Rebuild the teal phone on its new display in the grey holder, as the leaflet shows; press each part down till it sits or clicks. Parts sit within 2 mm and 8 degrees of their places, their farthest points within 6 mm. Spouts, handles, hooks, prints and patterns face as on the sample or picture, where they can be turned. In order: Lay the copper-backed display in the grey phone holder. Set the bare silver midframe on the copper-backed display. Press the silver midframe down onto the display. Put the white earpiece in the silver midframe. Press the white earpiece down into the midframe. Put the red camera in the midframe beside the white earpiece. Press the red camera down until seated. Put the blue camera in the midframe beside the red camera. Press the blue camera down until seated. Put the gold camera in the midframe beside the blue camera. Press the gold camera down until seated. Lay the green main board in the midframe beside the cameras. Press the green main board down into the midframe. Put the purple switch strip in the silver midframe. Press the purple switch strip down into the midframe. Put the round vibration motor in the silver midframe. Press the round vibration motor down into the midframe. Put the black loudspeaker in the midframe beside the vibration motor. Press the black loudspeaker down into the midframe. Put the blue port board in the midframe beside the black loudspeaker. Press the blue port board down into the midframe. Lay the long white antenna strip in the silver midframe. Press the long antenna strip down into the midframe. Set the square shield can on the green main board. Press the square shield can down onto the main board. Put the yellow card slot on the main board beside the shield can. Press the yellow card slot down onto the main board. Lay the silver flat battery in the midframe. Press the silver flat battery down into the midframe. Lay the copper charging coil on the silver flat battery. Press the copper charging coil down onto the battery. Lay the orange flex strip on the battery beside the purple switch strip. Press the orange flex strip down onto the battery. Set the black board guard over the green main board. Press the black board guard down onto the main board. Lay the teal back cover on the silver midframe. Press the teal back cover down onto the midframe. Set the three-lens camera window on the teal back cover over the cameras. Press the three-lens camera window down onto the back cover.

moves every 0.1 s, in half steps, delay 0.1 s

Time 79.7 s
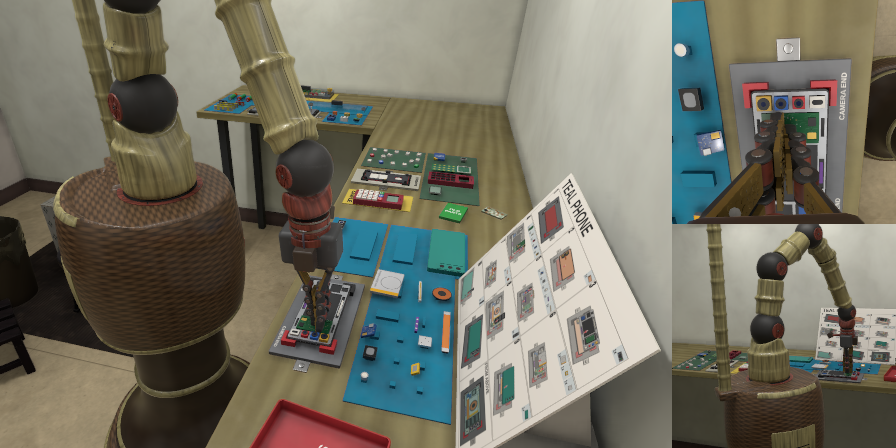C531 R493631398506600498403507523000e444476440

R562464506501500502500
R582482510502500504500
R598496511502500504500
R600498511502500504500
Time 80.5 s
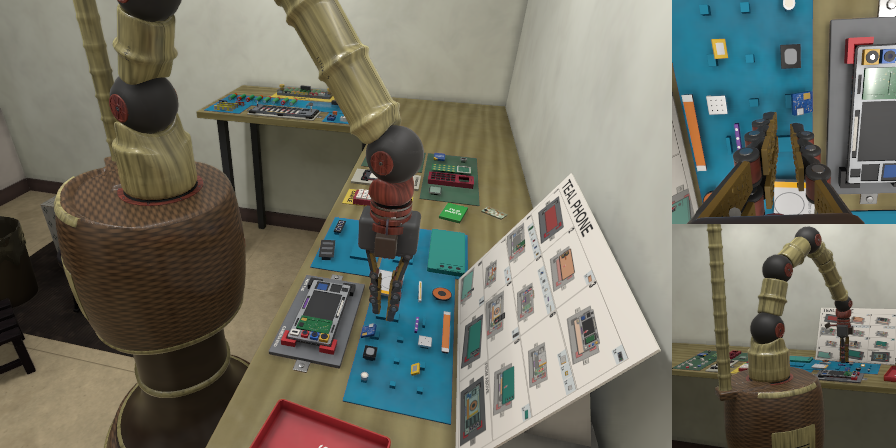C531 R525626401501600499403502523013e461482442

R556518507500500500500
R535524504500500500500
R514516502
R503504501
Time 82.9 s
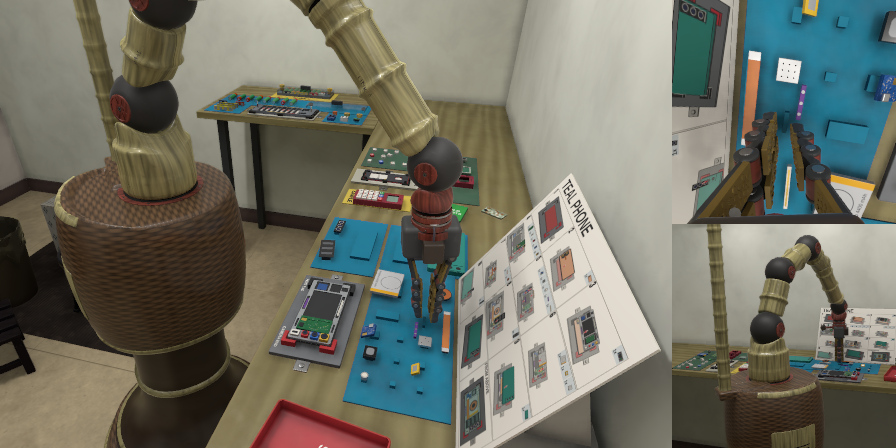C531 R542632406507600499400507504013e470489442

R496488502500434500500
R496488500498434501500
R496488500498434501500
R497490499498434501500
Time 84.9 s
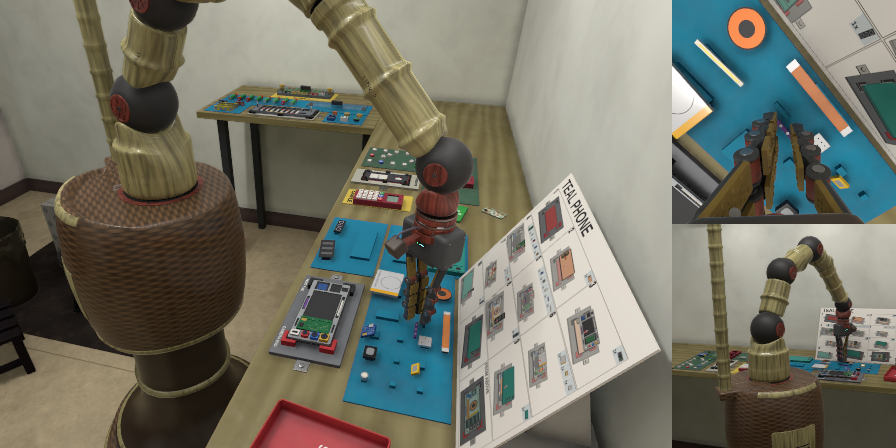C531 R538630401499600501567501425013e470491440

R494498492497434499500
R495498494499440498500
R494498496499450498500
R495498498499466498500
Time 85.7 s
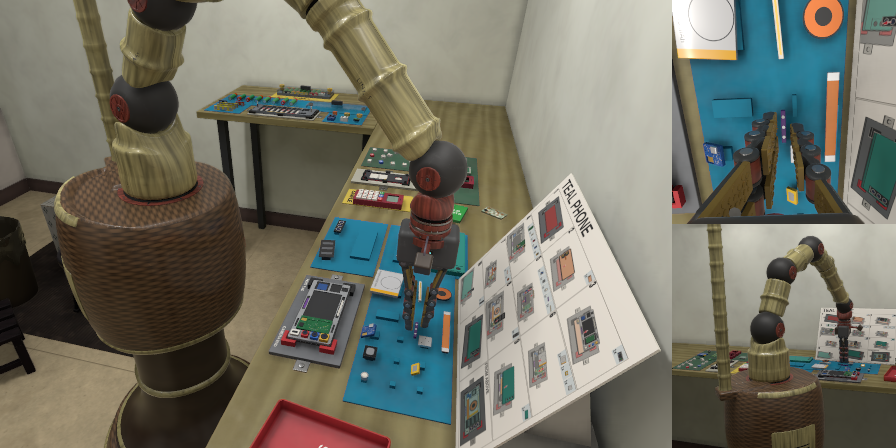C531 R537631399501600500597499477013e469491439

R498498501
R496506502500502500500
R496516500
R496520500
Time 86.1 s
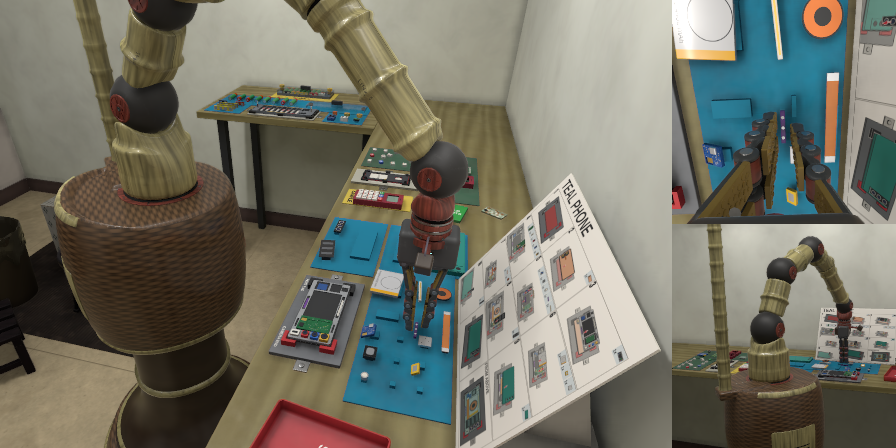C531 R537632399500600500597500477013e470491439

R498518501
R498510501
hold
hold
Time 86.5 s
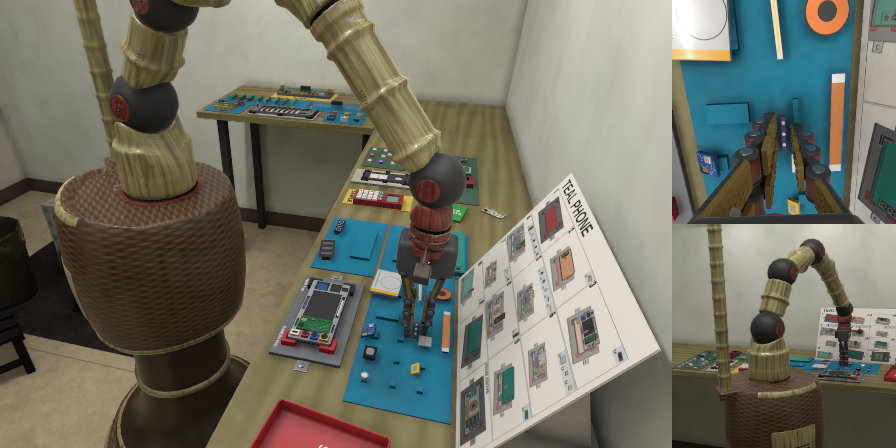C531 R537636399500600500597500476013e471493438

R498496501500500500487
hold
hold
hold
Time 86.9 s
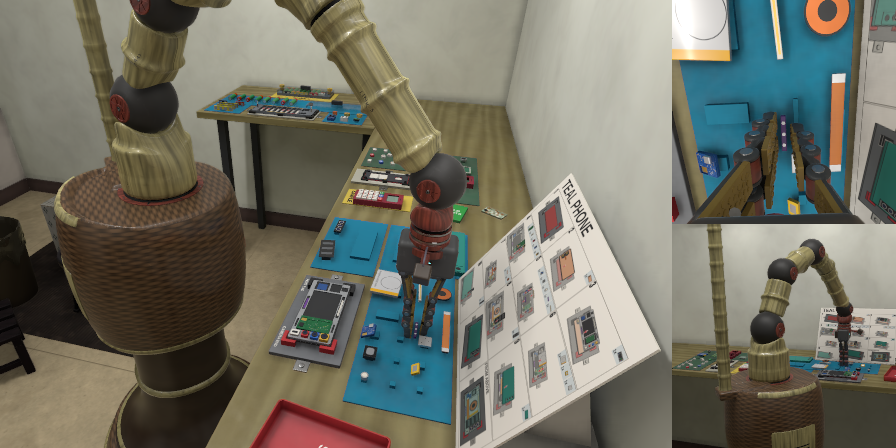C531 R537636399500600500597500476013e472493438

hold
hold
hold
hold
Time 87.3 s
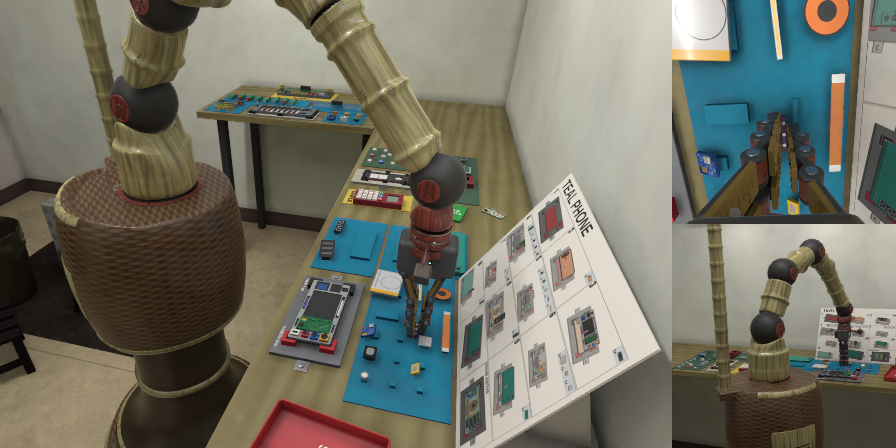C531 R537636399500600500597500476004e472493438

hold
hold
R498492501
R496476502
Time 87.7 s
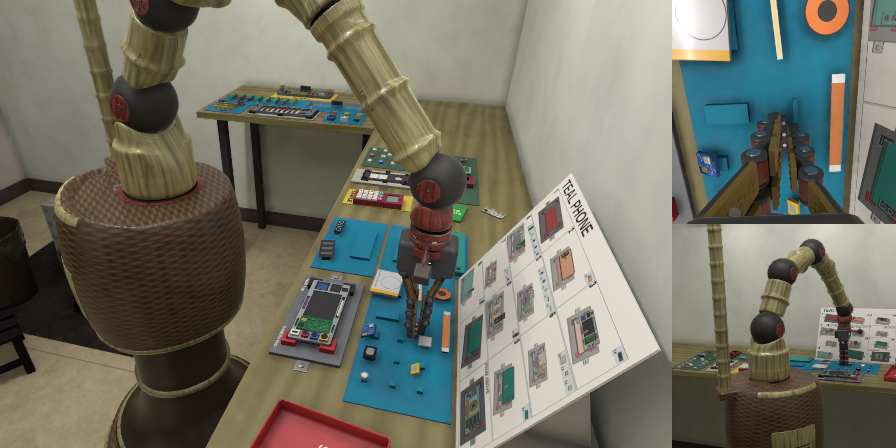C531 R537636399500600500597500476004e472493438

R492456502
R470444507
R443446516
R416464524
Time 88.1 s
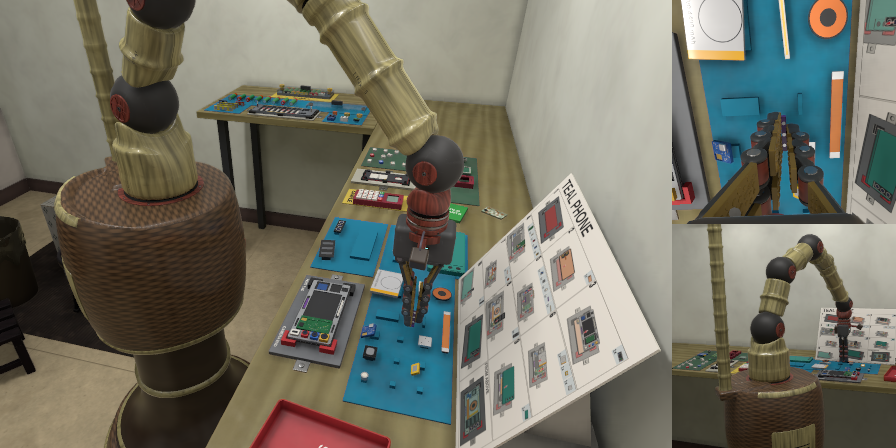C531 R536629400500600500597500476004e468489440

R401482529
R391496531
R392496529
R393496530
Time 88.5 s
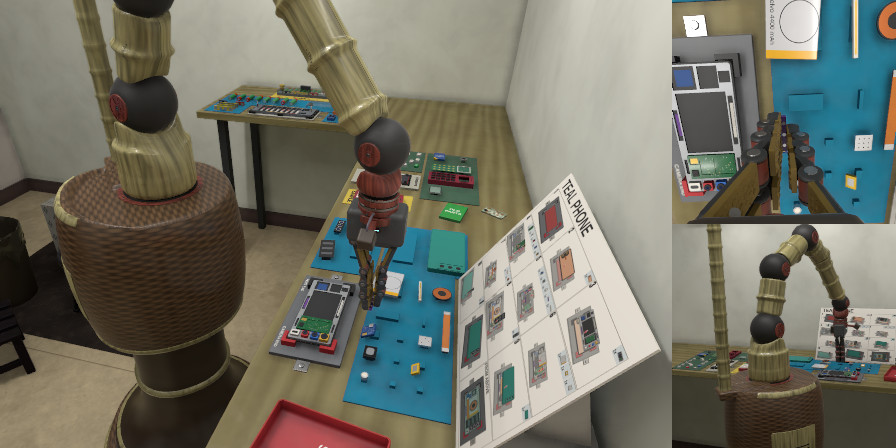C531 R517625405501600499597499476004e456479444

R395498530
R404502527
R416508524
R437518516
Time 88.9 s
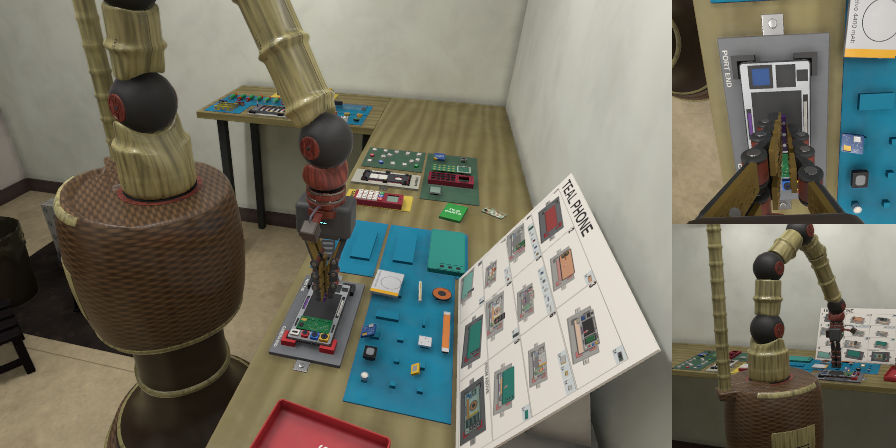C531 R495625411501600500597499476004e444473448

R455524512
R477518507
hold
hold
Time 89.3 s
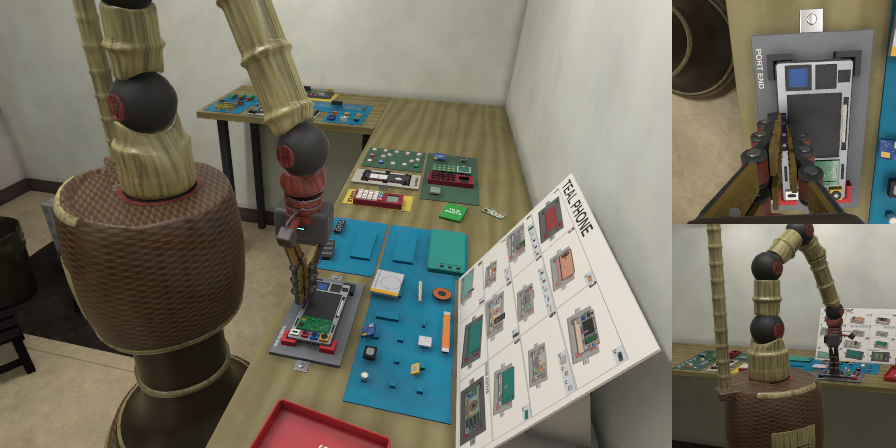C531 R487629413500600500597500477004e442473448

hold
R498502501
R498508501497500499500
R498510501
R496506502
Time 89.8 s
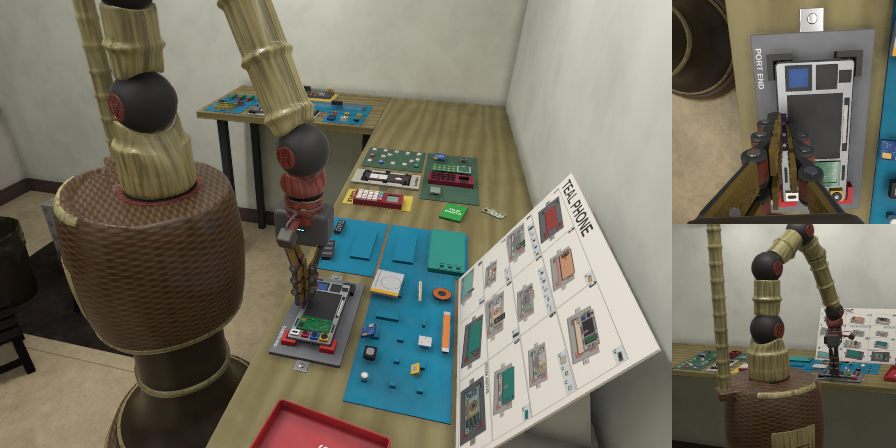C531 R487630413500600500597500476004e442473448

hold
hold
R498498501500500500510
R498496501500500500507
hold
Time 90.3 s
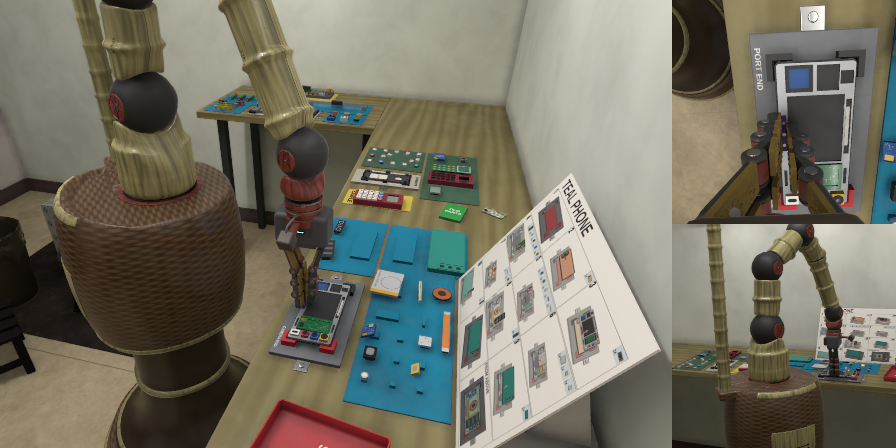C531 R487631413500600499597500476004e443473448

hold
hold
hold
R498488501
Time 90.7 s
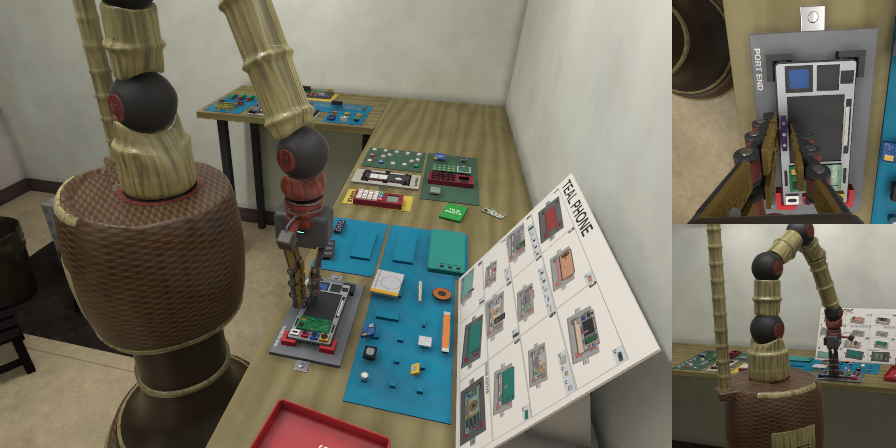C531 R487631413500600499597500476013e443473448

R498482501
R498482501
hold
hold
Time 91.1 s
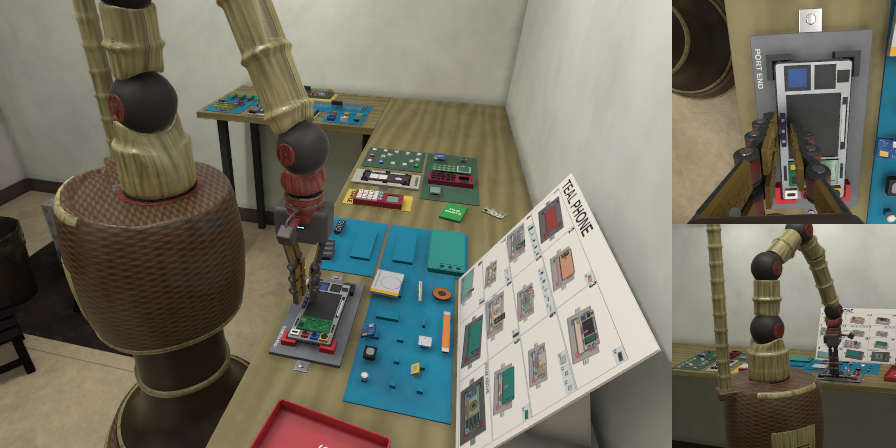C531 R487629413500600499597499476013e441472449

hold
R492498502500500500487
R487496501503500501500
R487498501
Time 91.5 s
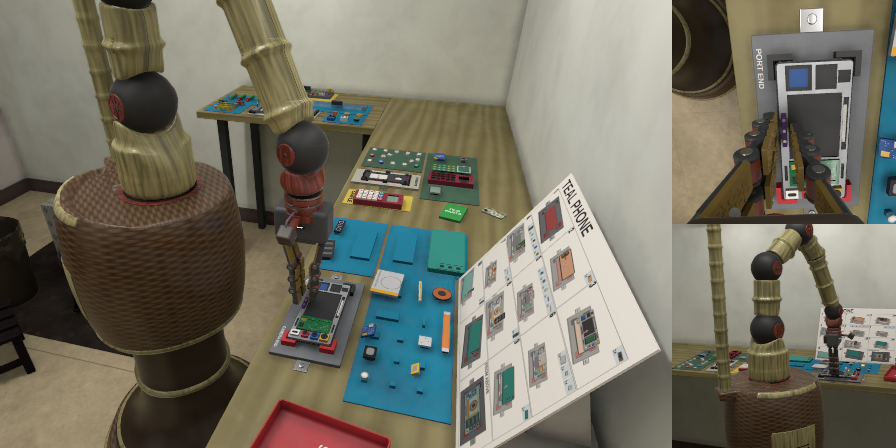C531 R487629413500600499597500476013e441472449

R491502500
R494506501
R496510502
R495520503
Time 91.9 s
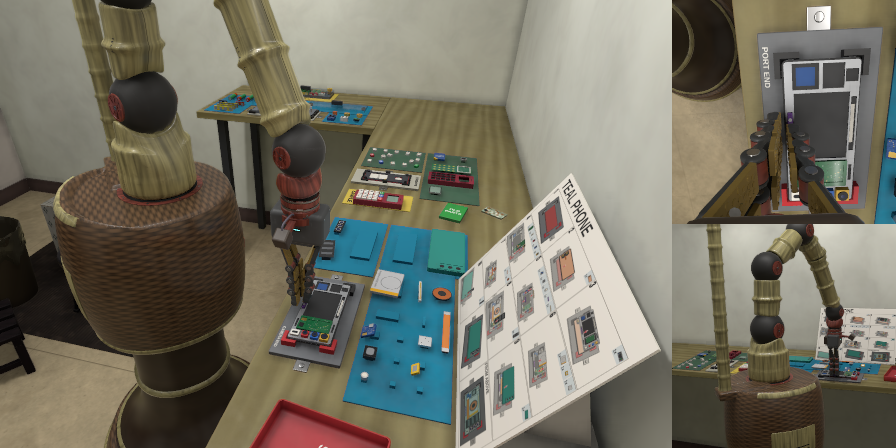C531 R486630413500600500597500476000e441473448

R491530504
R487538506
R486542509
R488538508
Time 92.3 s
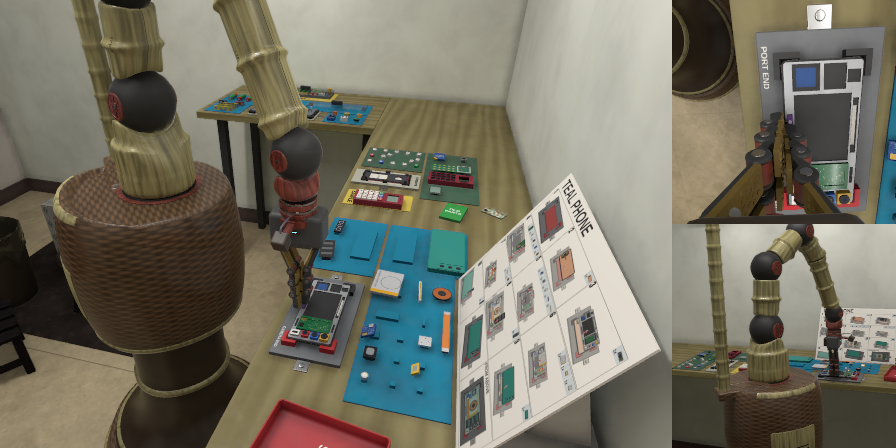C531 R486632414502600499597498476000e442473447

R489530505
R493512503
R496496502
R496494502
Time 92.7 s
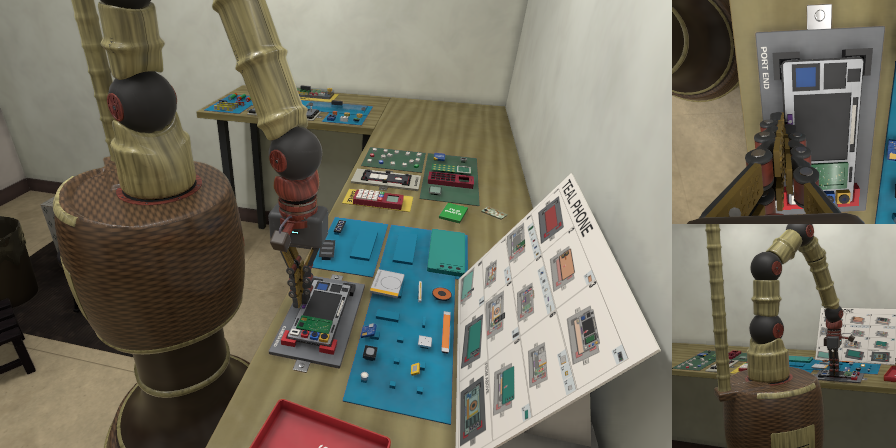C531 R486631413501600499597499476000e442473448

hold
hold
R507480486500514500518
R518466467500532500500
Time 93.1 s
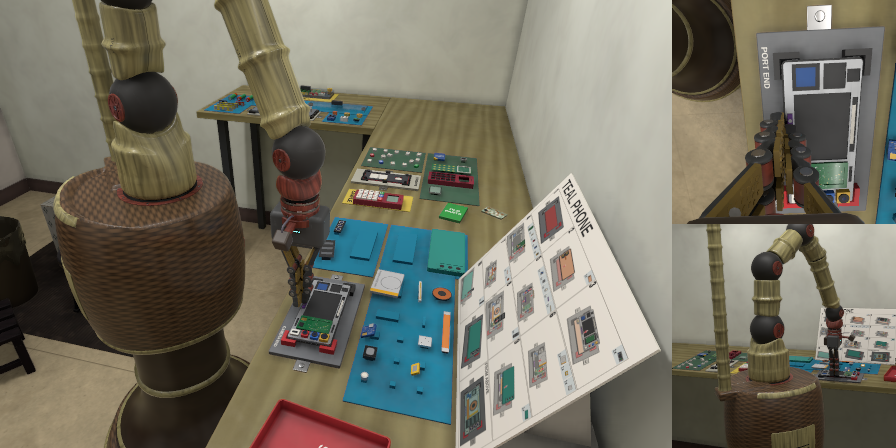C531 R486631413500600500597500476000e442473448

R536466441500546500500
R548482422500554500500
R557494409500558500500
R558498407499560498500
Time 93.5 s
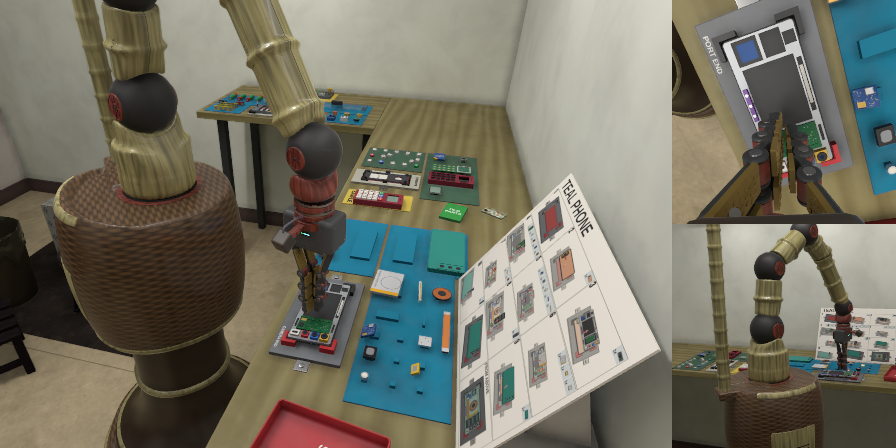C531 R493626401500600500584501446005e443474444

R557496409497560499500
R556496412497558499500
R550498419497552499500
R544504429499548498500
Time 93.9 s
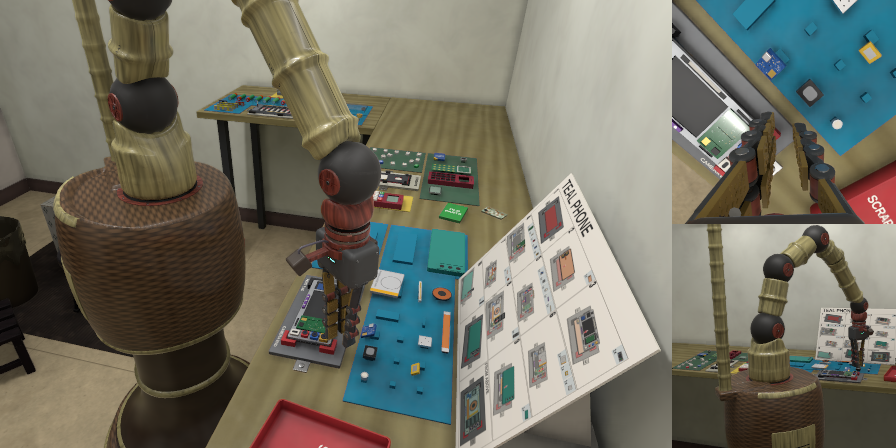C531 R505626383499600500556501417018e451481434

R533510443499540498500
R525514459497530499500
R510512480498516501500
hold
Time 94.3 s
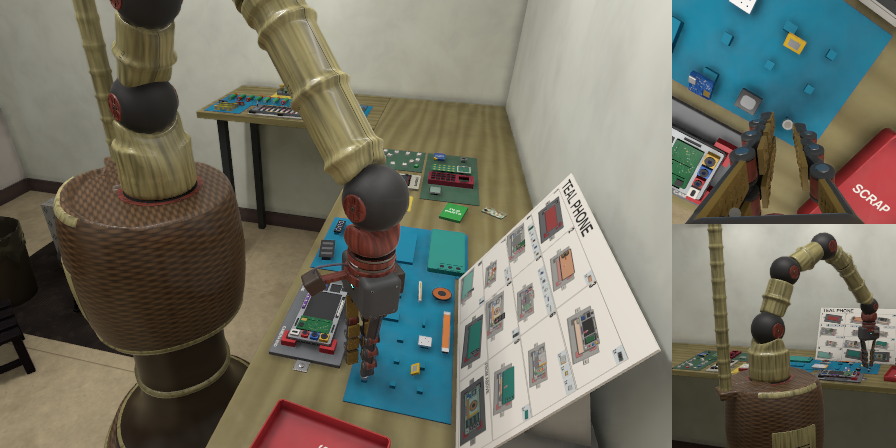C531 R512629372499600500533500406018e456488426

hold
R498494501499500498500
hold
hold
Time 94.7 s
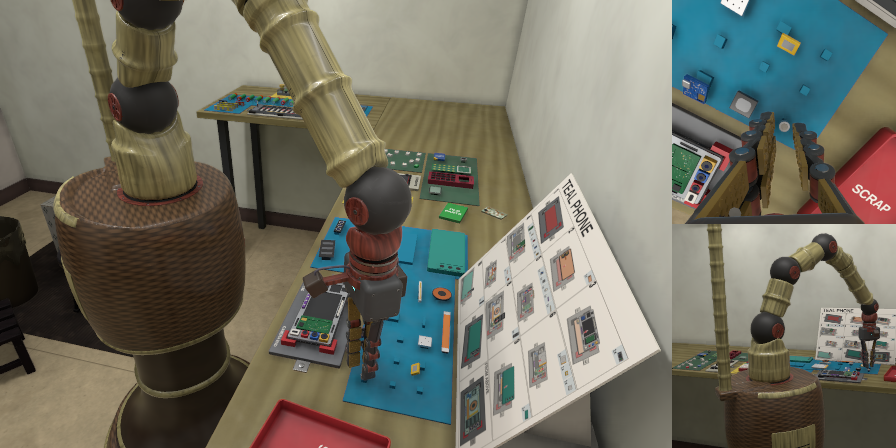C531 R512629371499600500532500405018e457489426

hold
R498506501
R498514501
R496518502
R498514501
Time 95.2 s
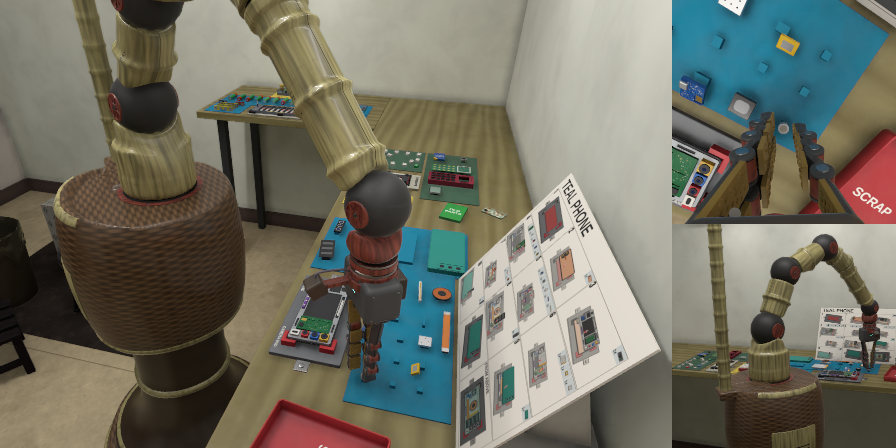C531 R512631371499600500532500405018e458490425

R496508502
hold
hold
R498496501
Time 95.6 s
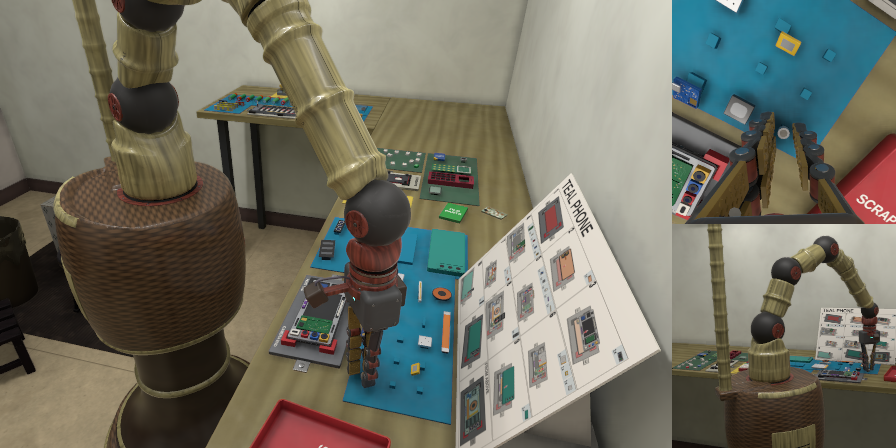C531 R512634371499600500532500405018e458491424

hold
R498496501499500498490
hold
hold
hold
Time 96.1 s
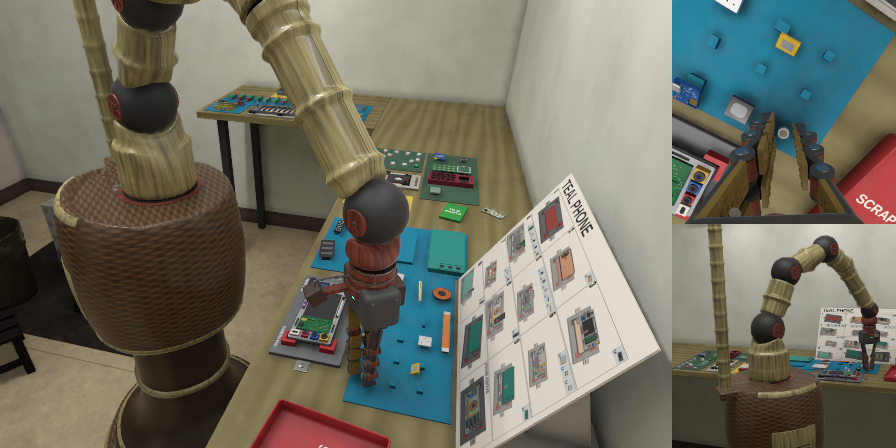C531 R513634371500600499532499405018e458491425

R498498501
hold
hold
hold
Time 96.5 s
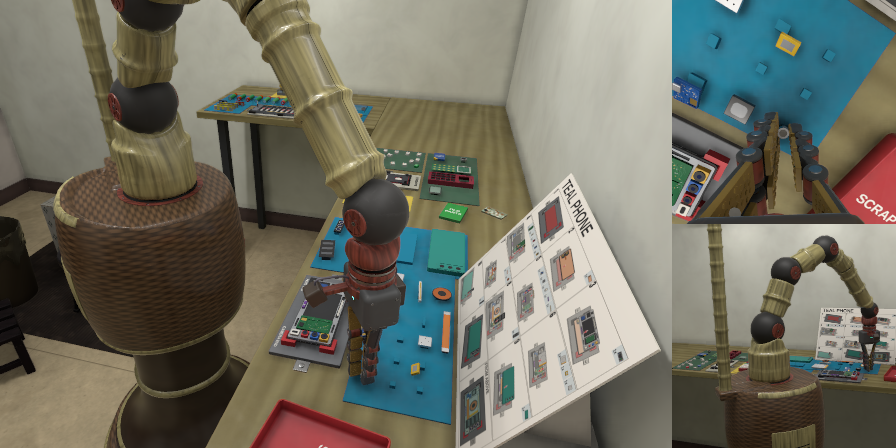C531 R513634371500600499532499405009e458491424

R496486502
R497468504500502500500
R496454520500504500500
R491452546500510500500
R486466577500514500500
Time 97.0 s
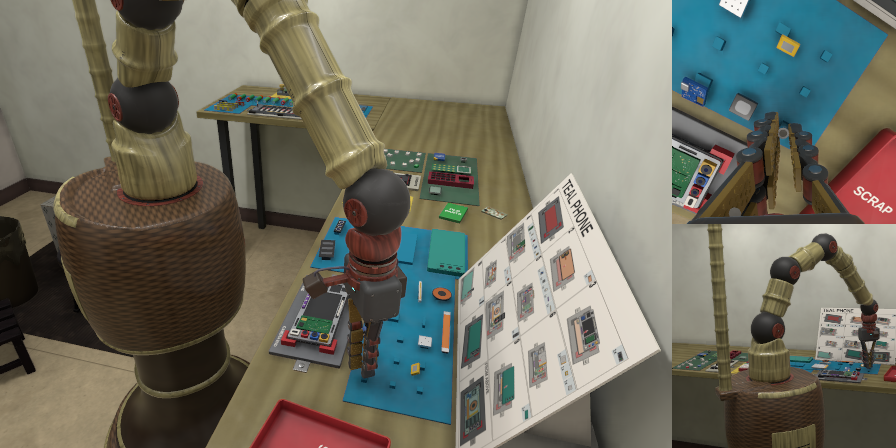C531 R513629372500600499531499405009e456488427

R485480595500516500500
R485494604501516502500
R485496604503518501500
R483498605502518499500
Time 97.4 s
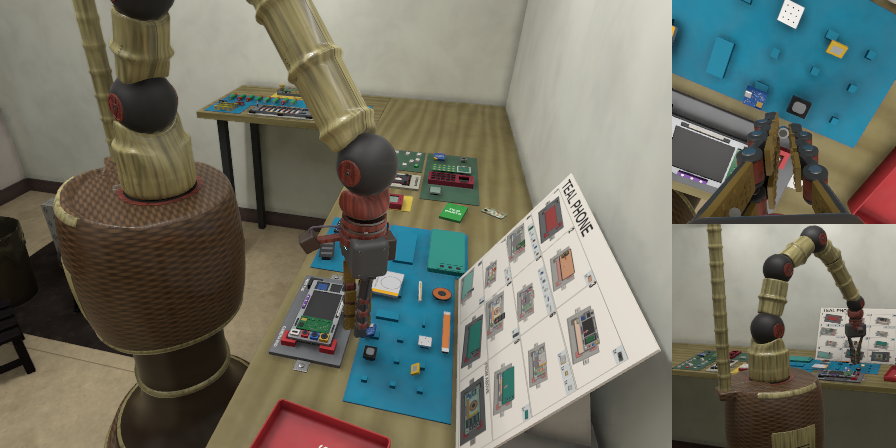C531 R510625390500600499521499402009e453480437

R482496603502516499500
R482498599502516499500
R486504588503514501500
R489512571503512501500
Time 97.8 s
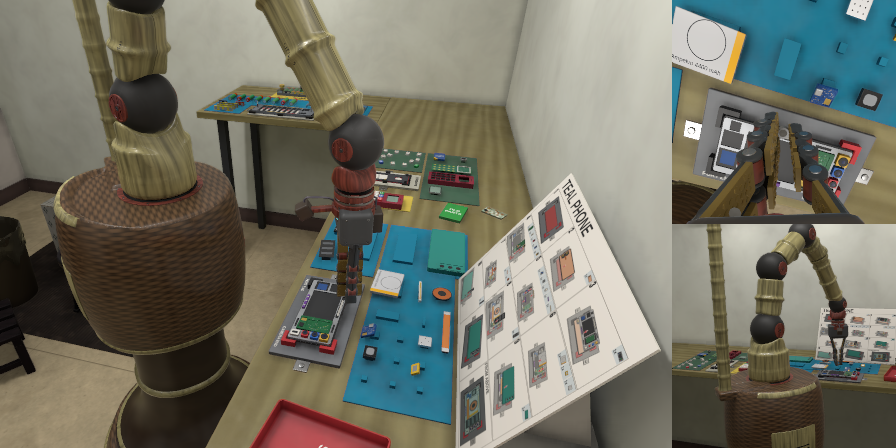C531 R507625411500600499509499400009e450475448

R493522552503508501500
R494520529
R495510513502502499500
hold
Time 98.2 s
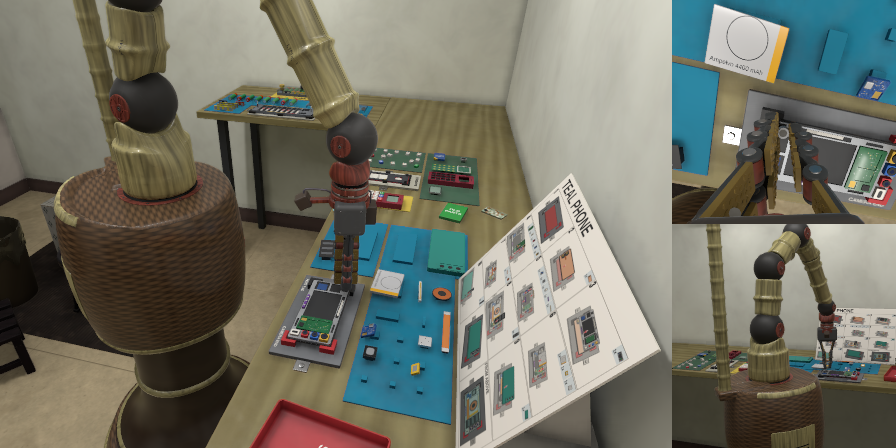C531 R506629422499600500503500400009e451475452

hold
R496502502499500498500
R496508502498500496500
R496510502
